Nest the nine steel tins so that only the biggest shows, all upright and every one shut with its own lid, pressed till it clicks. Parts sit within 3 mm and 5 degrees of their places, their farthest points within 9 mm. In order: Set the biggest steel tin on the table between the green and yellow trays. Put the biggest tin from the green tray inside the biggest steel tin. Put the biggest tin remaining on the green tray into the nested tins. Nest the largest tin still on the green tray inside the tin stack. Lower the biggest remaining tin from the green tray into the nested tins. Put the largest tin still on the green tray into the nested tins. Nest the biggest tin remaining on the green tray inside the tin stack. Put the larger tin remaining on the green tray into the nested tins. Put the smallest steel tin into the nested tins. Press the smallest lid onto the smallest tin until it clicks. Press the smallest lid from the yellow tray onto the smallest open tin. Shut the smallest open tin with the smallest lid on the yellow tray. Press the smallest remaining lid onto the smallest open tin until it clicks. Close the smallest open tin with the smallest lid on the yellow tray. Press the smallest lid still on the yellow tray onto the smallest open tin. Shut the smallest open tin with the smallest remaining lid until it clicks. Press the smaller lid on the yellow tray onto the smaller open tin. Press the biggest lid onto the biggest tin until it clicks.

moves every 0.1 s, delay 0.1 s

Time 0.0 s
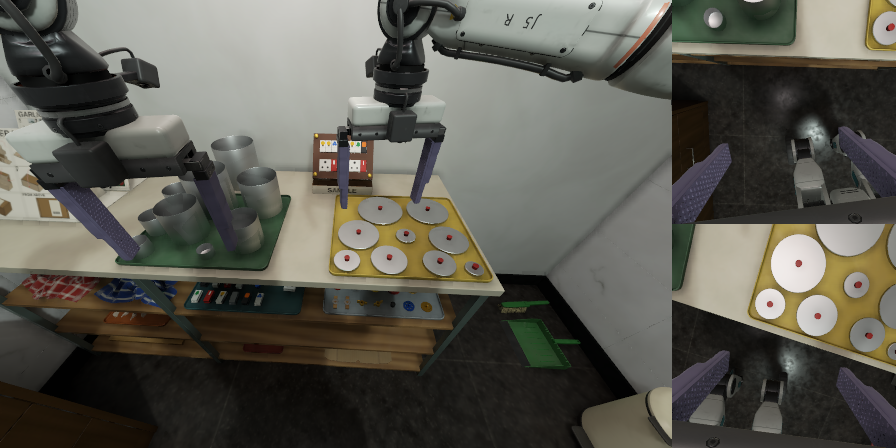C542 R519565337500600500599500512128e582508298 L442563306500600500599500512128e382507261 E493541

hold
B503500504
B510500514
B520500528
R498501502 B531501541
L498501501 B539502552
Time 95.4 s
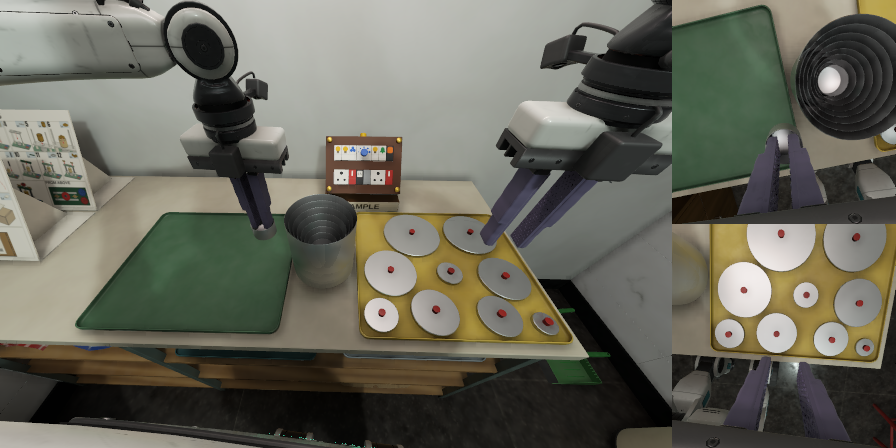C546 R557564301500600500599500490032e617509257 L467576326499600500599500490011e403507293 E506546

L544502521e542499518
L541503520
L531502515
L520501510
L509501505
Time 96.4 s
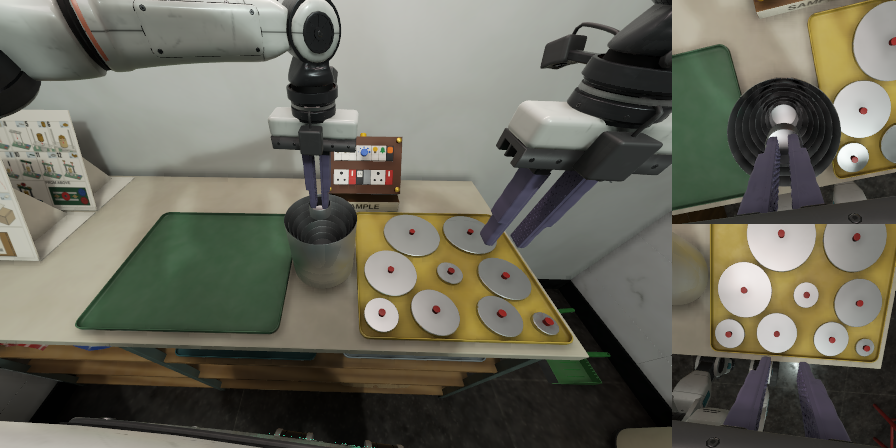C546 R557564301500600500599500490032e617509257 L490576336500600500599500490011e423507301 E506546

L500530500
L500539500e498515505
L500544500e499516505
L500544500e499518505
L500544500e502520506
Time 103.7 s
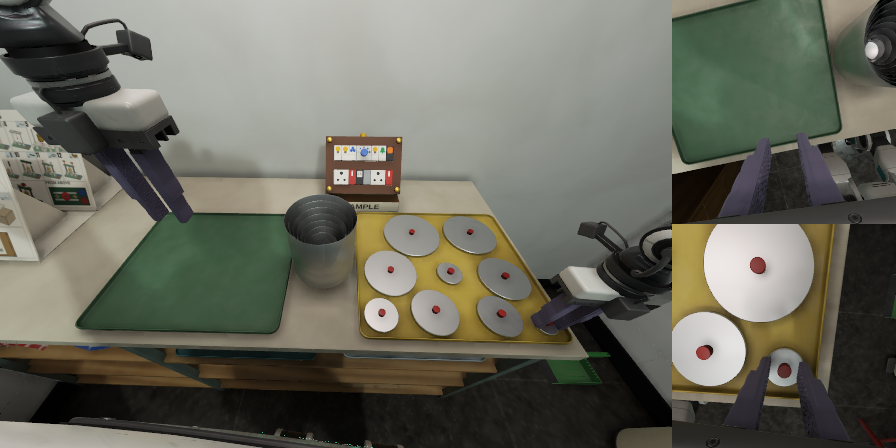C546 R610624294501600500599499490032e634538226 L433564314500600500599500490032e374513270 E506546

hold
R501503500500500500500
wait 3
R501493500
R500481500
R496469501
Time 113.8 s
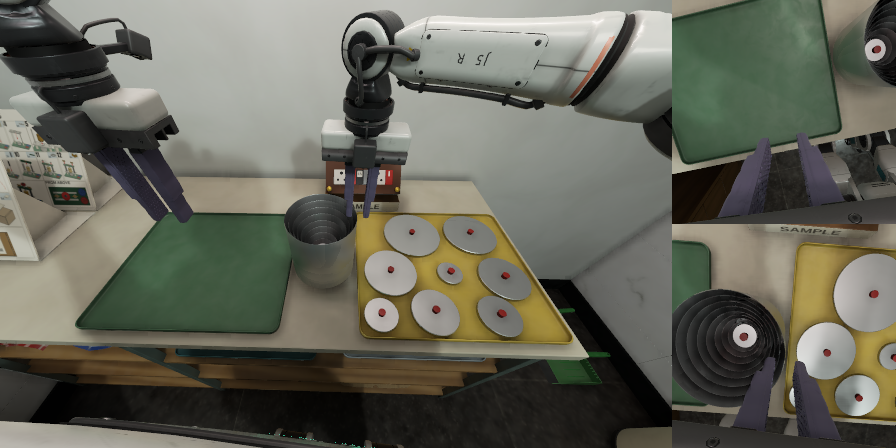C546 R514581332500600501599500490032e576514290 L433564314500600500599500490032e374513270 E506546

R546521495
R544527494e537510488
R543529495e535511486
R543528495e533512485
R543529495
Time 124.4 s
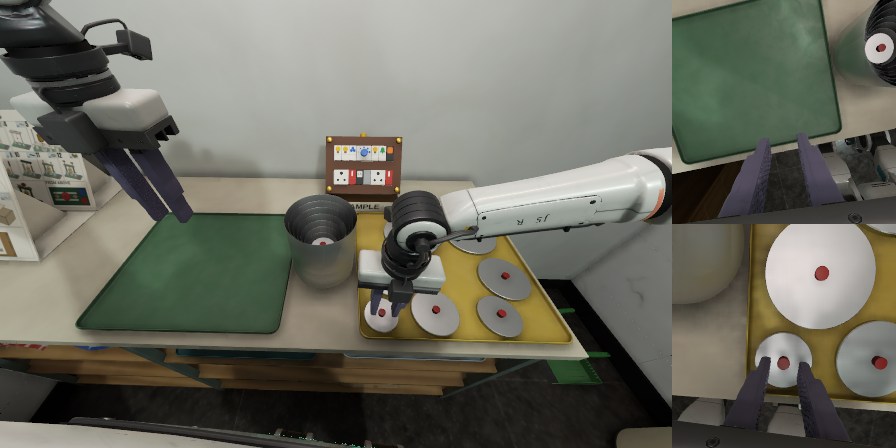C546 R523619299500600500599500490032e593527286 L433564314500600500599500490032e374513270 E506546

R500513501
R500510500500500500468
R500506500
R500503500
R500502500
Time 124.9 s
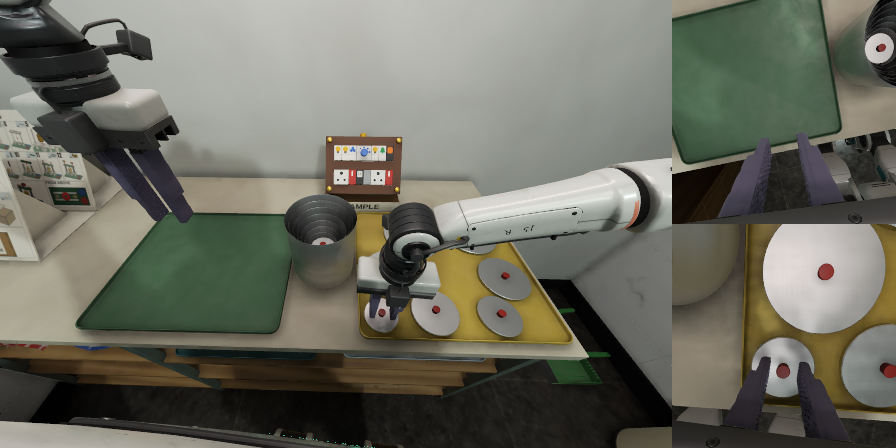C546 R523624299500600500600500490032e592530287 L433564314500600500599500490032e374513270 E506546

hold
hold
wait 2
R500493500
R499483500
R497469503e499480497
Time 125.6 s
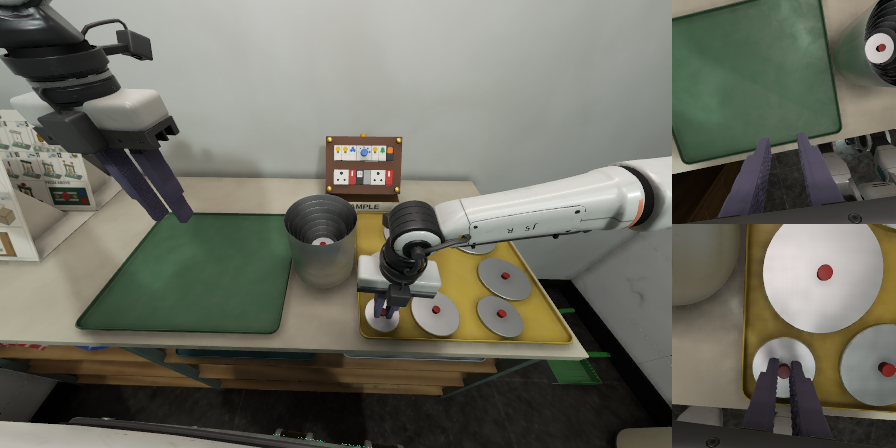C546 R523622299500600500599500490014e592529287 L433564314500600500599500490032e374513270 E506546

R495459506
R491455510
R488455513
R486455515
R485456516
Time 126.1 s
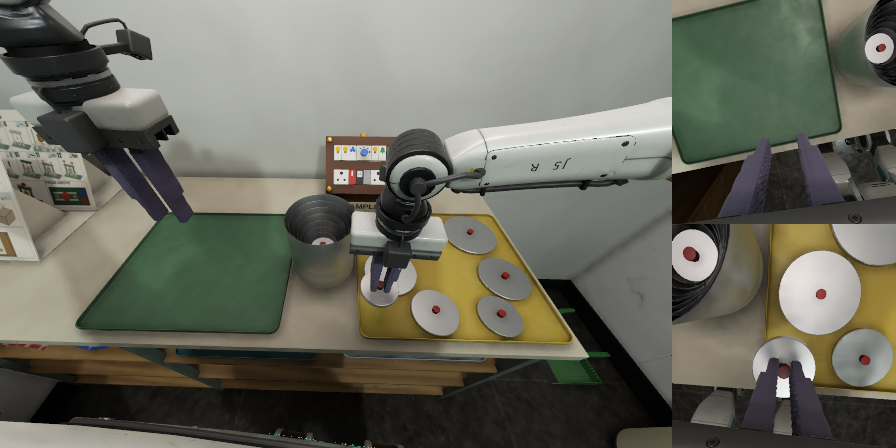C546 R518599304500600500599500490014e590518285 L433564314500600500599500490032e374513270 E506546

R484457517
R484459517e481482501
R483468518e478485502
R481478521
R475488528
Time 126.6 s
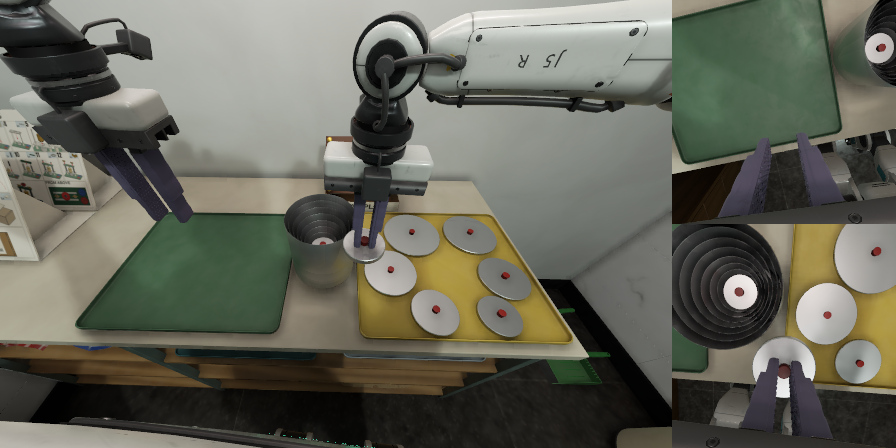C546 R509578314500600500600500490014e580509286 L433564314500600500599500490032e374513270 E506546

R471497533
R472504532
R475510528
R480521523
R484533518
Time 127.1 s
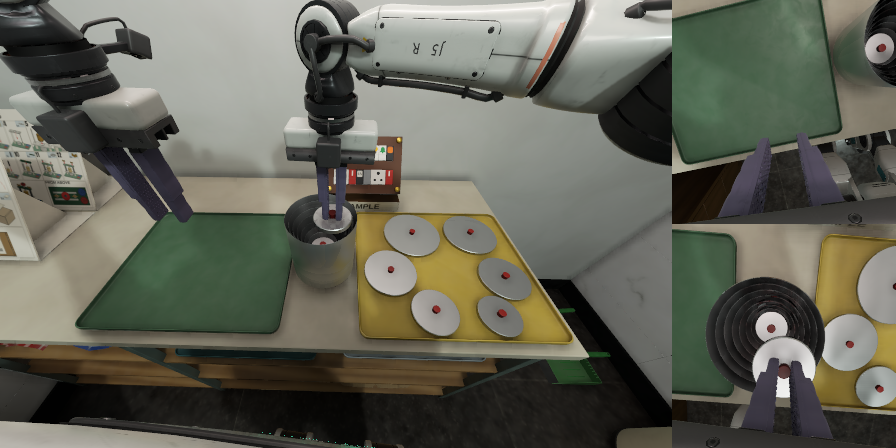C546 R494581331500600499600500490014e558514292 L433564314500600500599500490032e374513270 E506546

R488540514
R491541511
R495533507
R498522503
R499510501
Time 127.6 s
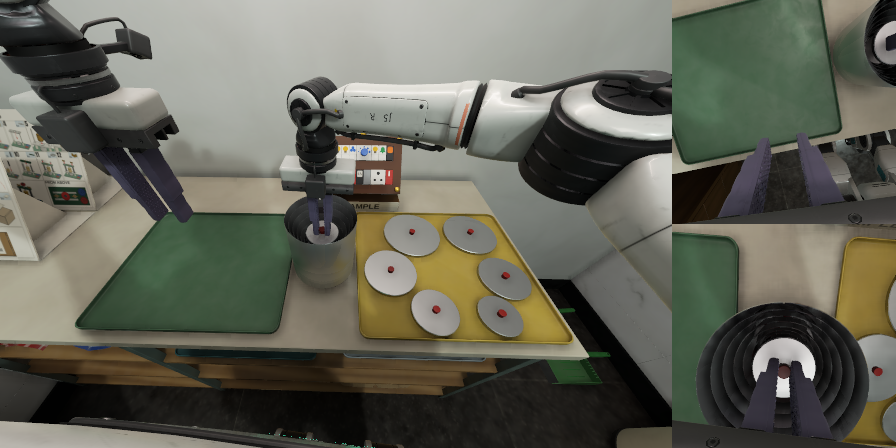C546 R490599336500600500600500490014e552524295 L433564314500600500599500490032e374513270 E506546

hold
hold
hold
R500504499
R500509499
R500511499
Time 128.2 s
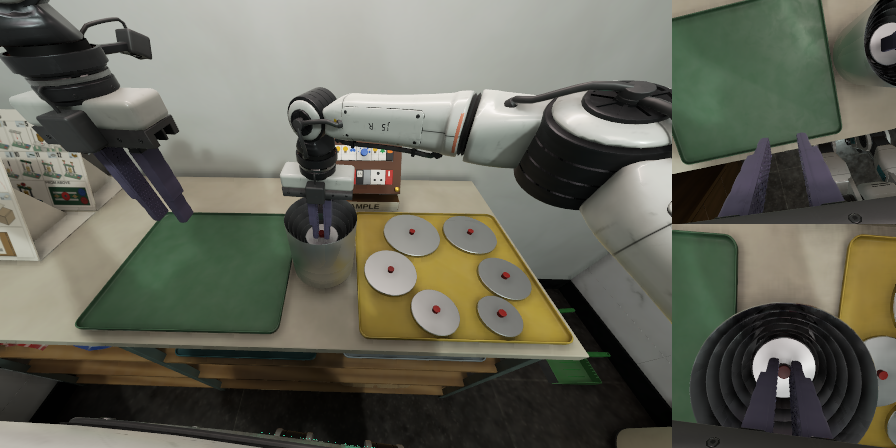C546 R489602336500600500599500490014e552526295 L433564314500600500599500490032e374513270 E506546

R500511500
R500510500
R500508500
hold
R500501500
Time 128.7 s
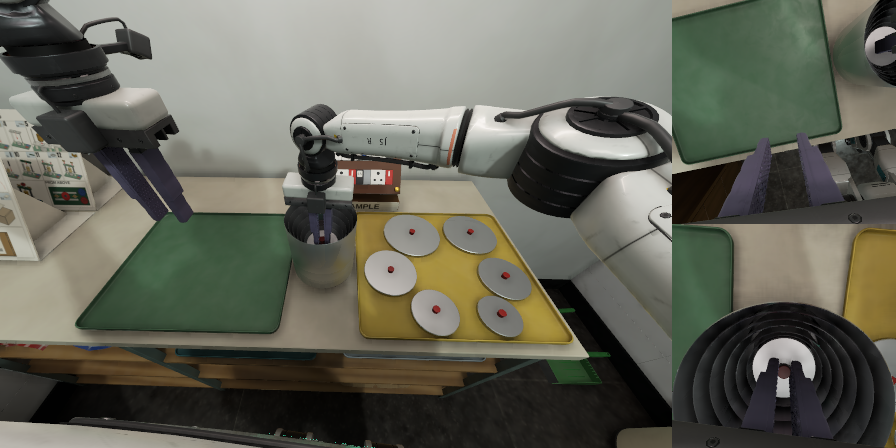C546 R489606336500600500600500490014e552528295 L433564314500600500599500490032e374513270 E506546

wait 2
R500505500
R501510500
R501515499e499505501
R502519499e499505501
R502518499
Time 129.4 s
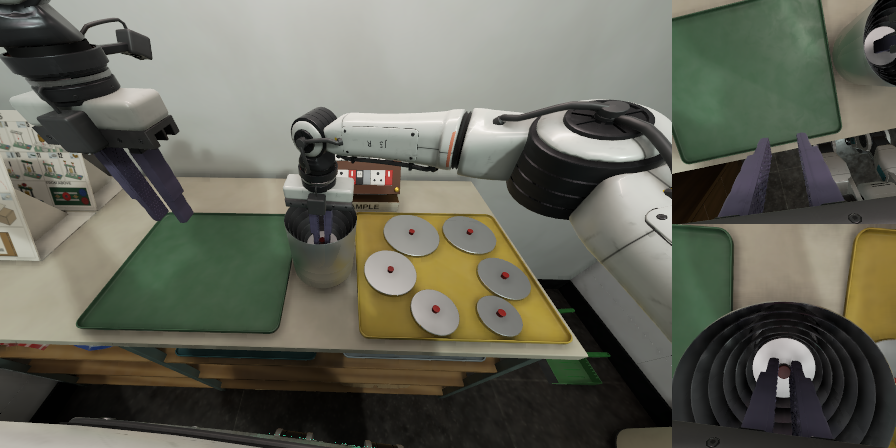C546 R489607336499600501599501490014e552528296 L433564314500600501599500490032e374513271 E506546

R502517499
R501509499
R500501499499500499510
R500500499499500499508
hold
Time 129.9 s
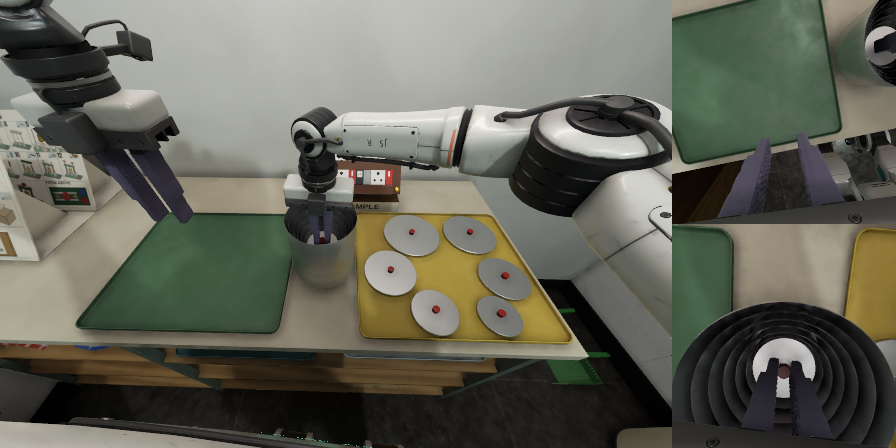C546 R489607336500600500599500490014e552527295 L433564314500600500599500490032e374513270 E506546

hold
R500500500
hold
hold
hold
R501491500
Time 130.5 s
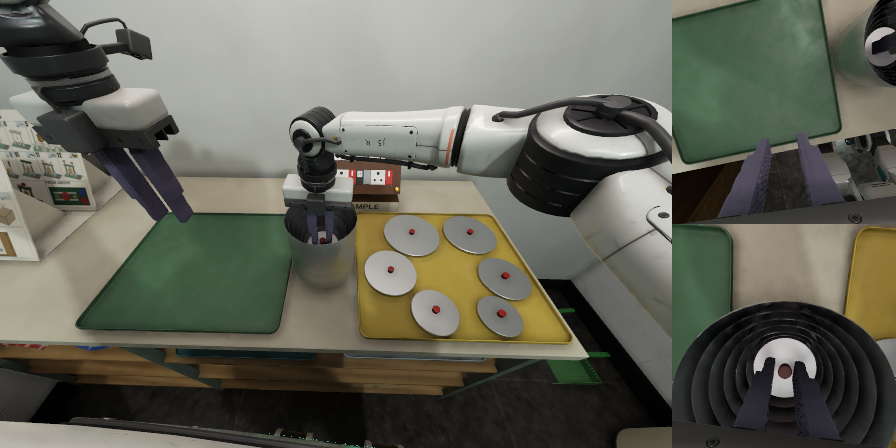C546 R489607336500600500599500490022e552527295 L433564314500600500599500490032e374513270 E506546

R504479499
R510467497
R515459494
R520457492
R522460491500500500510
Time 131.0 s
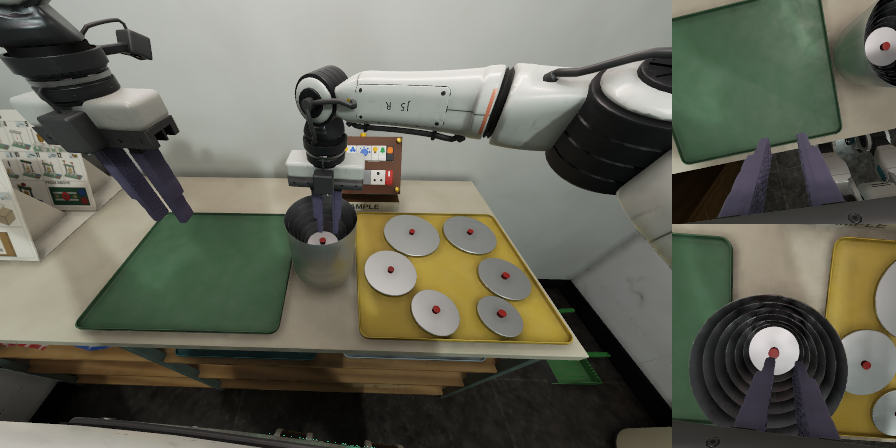C546 R496589333500600500599500490022e559517293 L433564314500600500599500490032e374513270 E506546

R526472490
R531486489
R539498486
R545506483e544497488
R547513482
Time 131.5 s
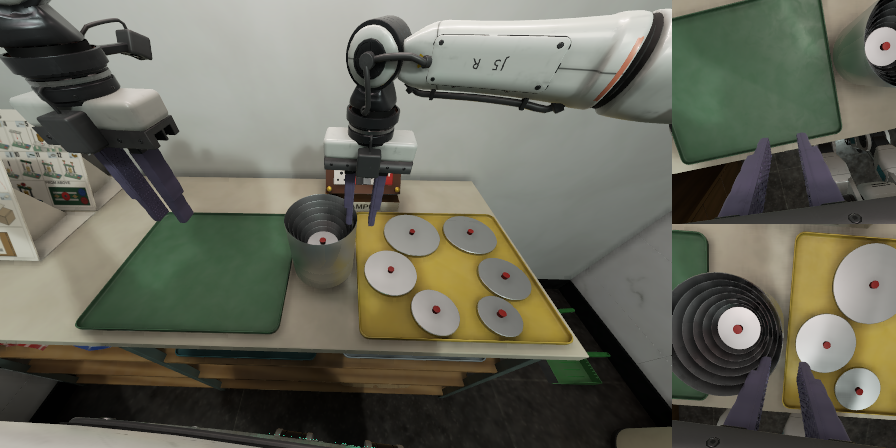C546 R512581327500600501599500490032e575513289 L433564314500600500599500490032e374513270 E506546

R546518482
R545521483
R545522483
R545522483
R545522483e534509475
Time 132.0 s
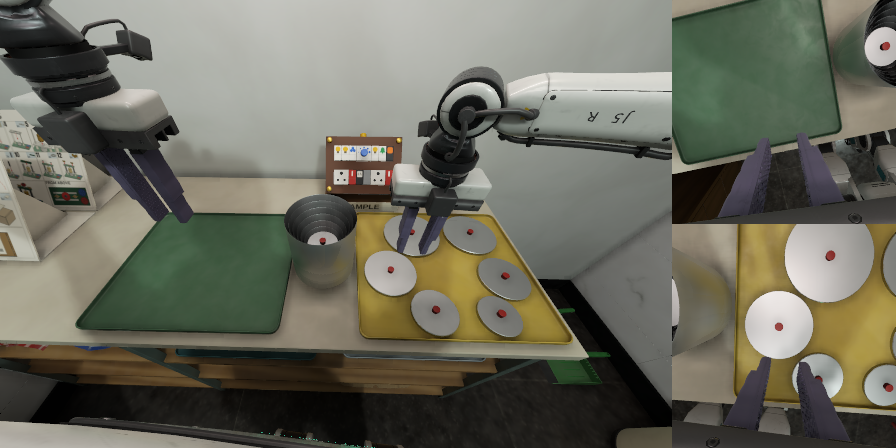C546 R537592317500600501599501490032e600517279 L433564314500600500599500490032e374513270 E506546

R544522483
R544521484
R545521483
R545521483
R545521483
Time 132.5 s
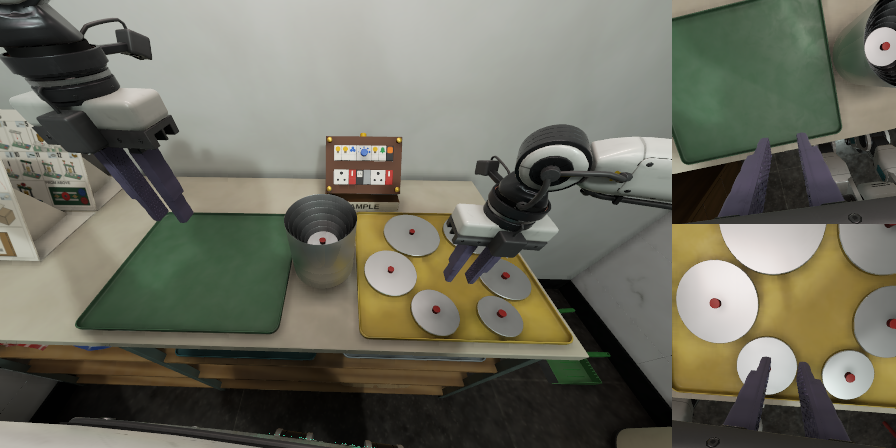C546 R565605307499600501599501490032e622526259 L433564314500600500599500490032e374513270 E506546

R545521484
R543522484e517510465
R539522486
R527519490
R516516493499500499500
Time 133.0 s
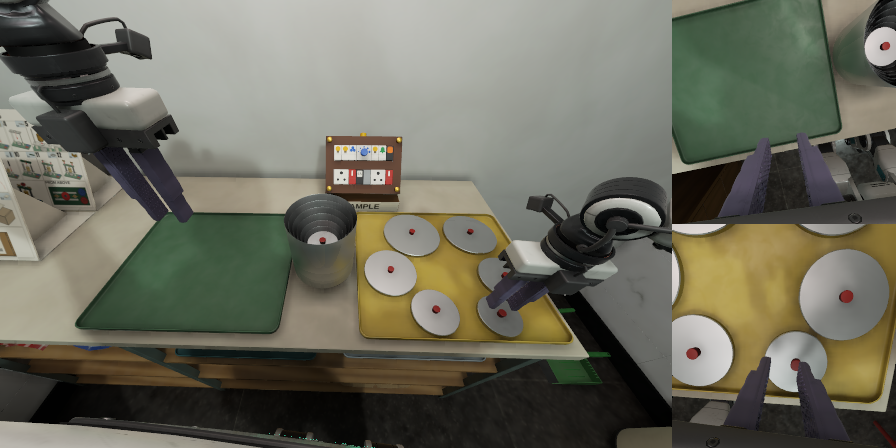C546 R586616299499600500599501490032e631532240 L433563314500600500599500490032e374513270 E506546

R507509498
hold
hold
hold
R500506501
R501512502
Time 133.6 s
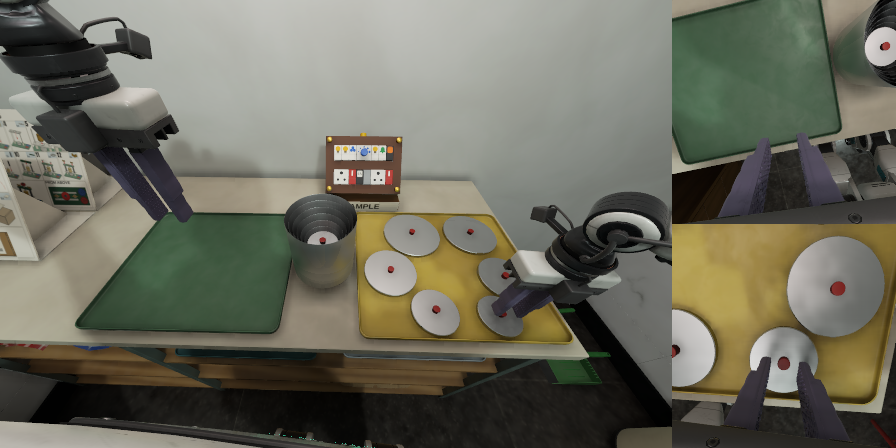C546 R588619298500600500599500490032e631533240 L433563314500600500599500490032e374513270 E506546

R501512501
R500510500500500500468
R499506500
R500503500
R500502500
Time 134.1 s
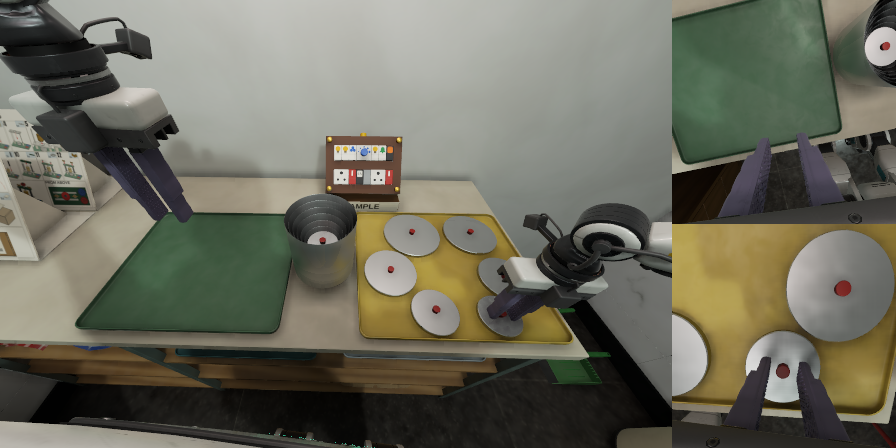C546 R588624299500600500599500490032e631534241 L433564314500600500599500490032e374513270 E506546

hold
hold
hold
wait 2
R501492500
R500482500
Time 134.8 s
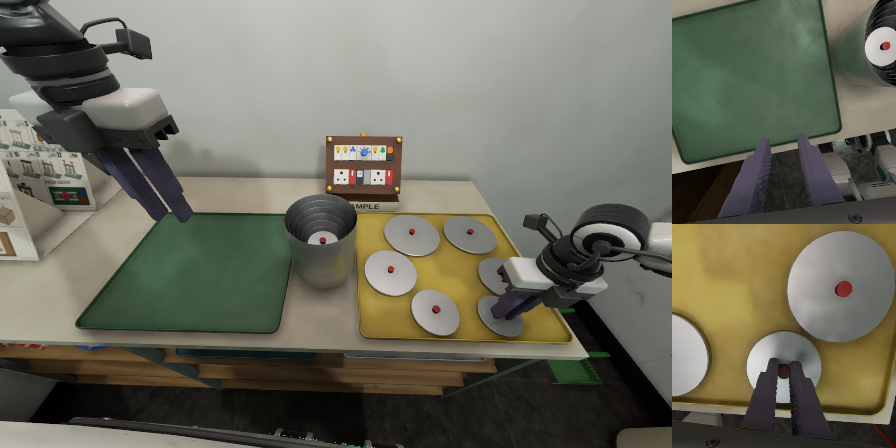C546 R588624299500600500599500490014e631534241 L433564314500600500599500490032e374513270 E506546

R496470501
R490464503
R480467507500500500500
R469473512e489484526
R461477515e484482534
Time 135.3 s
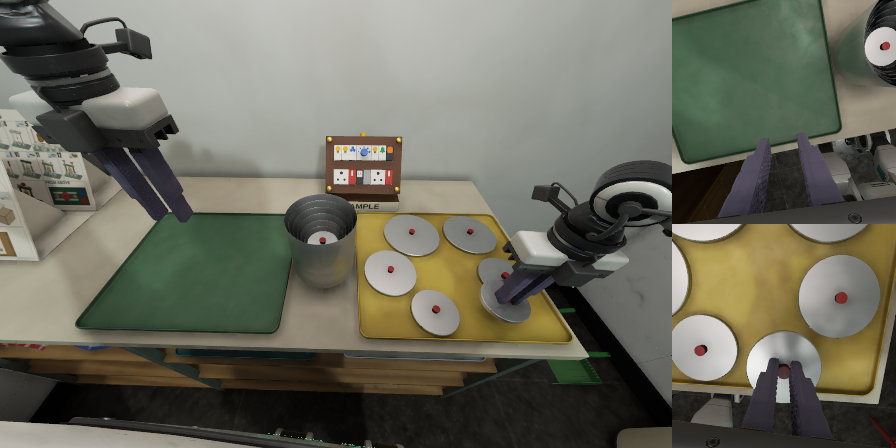C546 R581608301500600500599500490014e630530243 L433563314500600500599500490032e374513270 E506546

R457479516e480484537
R456479517e476484537
R455479517e474484535
R455479517e471484533
R455479517
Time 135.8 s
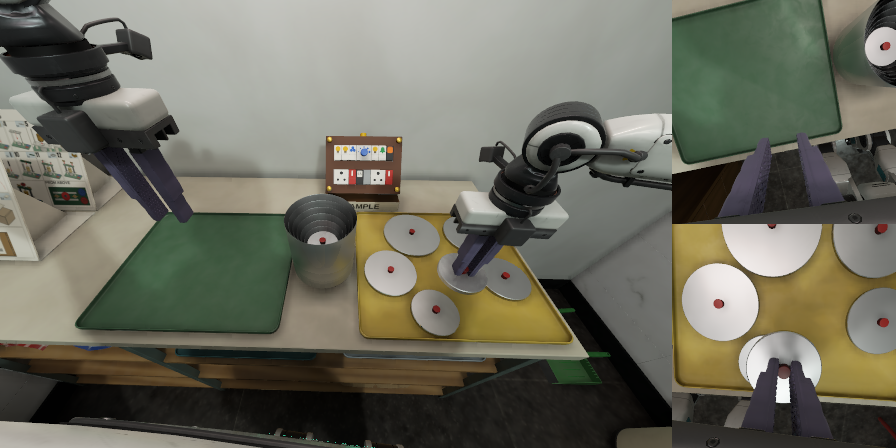C546 R555595311501600500599499490014e614519266 L433564314500600500599500490032e374513270 E506546

R455479517
R456479517
R456479517
R455479517e461487521
R455481517e459488519
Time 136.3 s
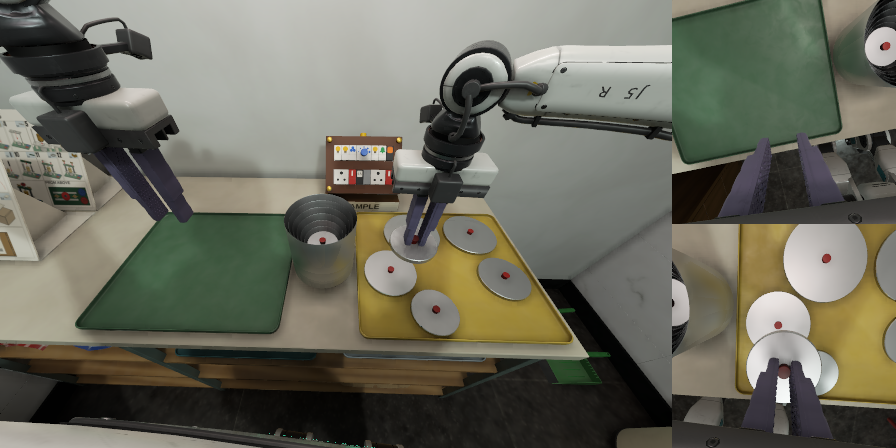C546 R533584320501600500599499490014e598514279 L433564314500600500599500490032e374513270 E506546

R455483517e457491517
R454488517
R453492518
R453496518
R457500516
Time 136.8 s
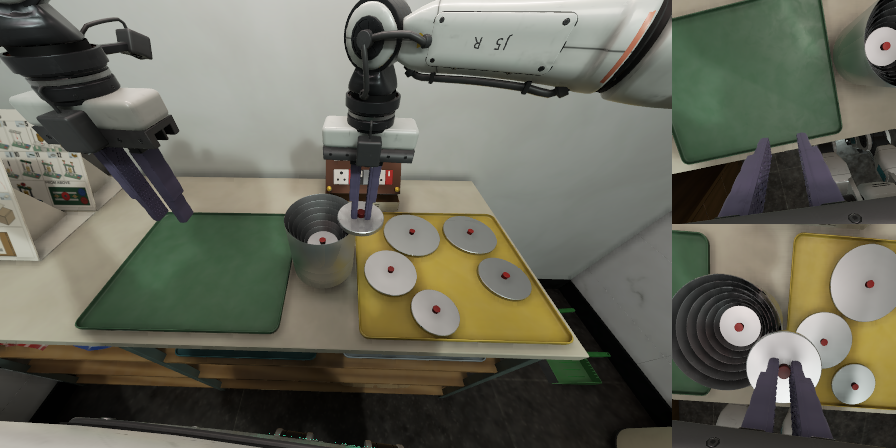C546 R507577329501600499599499490014e573510289 L433564314500600500599500490032e374513270 E506546

R466509513
R475520510
R482533508
R487539506
R492534504
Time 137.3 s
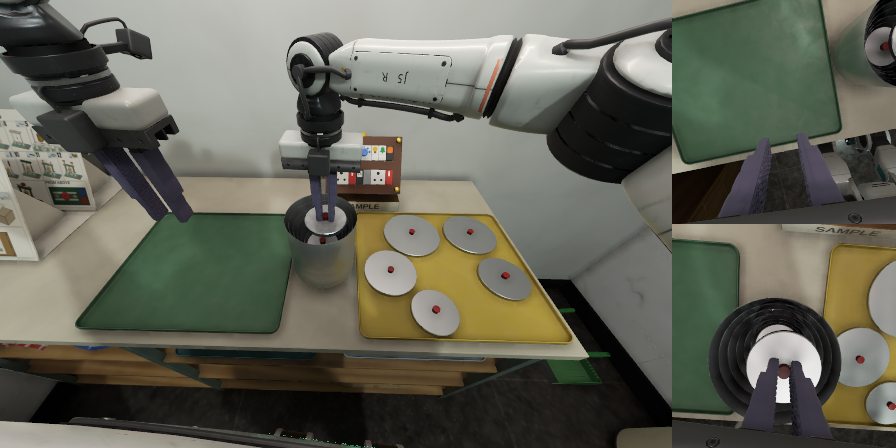C546 R491587335501600500599499490014e554516293 L433564314500600500599500490032e374513270 E506546

R496523502
R499511501
R500503500
hold
hold
R499504500
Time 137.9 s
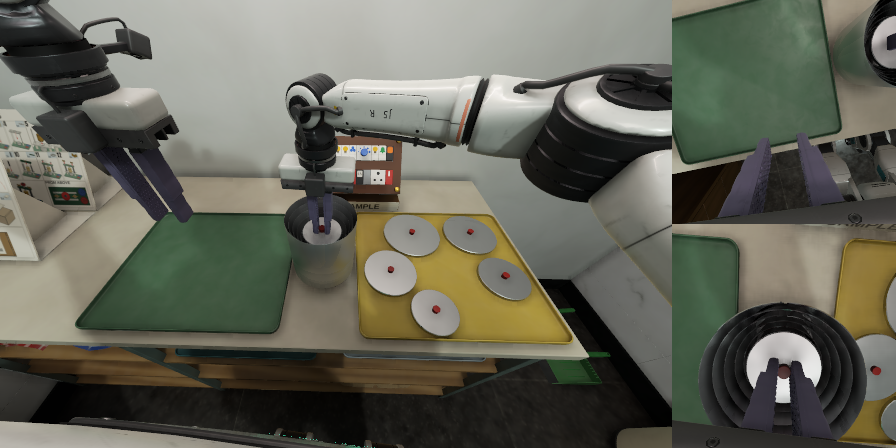C546 R490596336500600500599500490014e552522294 L433564314500600500599500490032e374513270 E506546

R499509500
R499511499
R500510500e500501500
R500510500
R500508500
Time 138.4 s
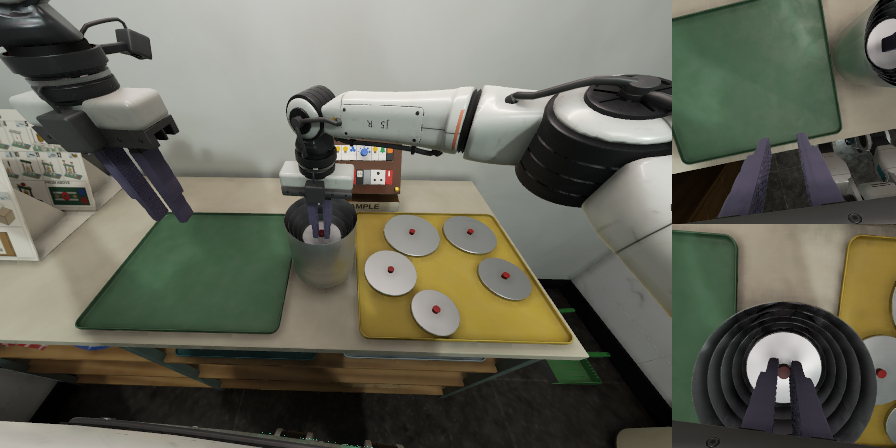C546 R490601336500600500599500490014e552524295 L433564314500600500599500490032e374513270 E506546

hold
R500501500
hold
hold
R501505500
R501511500
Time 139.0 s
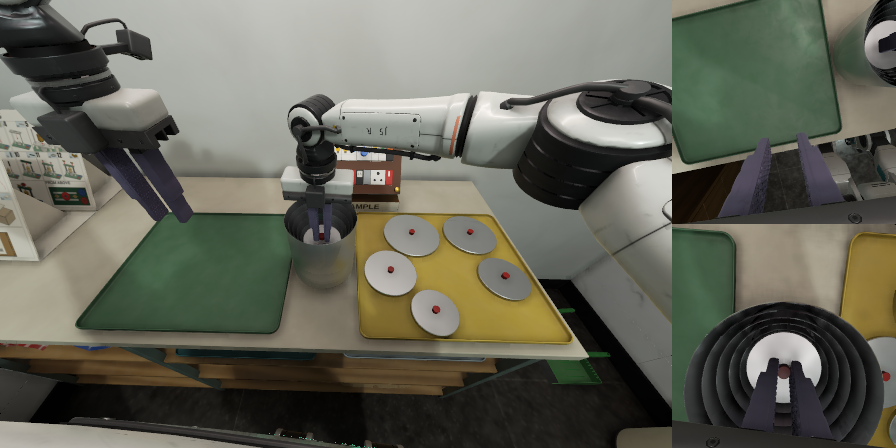C546 R489603336500600500599500490014e552525295 L433564314500600500599500490032e374513270 E506546

R502515499
R502519499
R502519499
R502517499
R501509499
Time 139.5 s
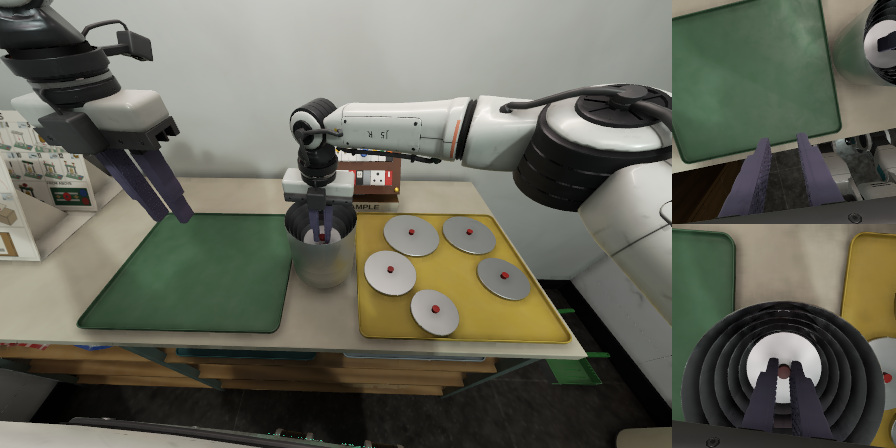C546 R490603337499600501599501490014e552526296 L433564314500600501599500490032e374513271 E506546

R500501500499499499510
R500500500499499499508
R500500499
R500500499500500500500
hold
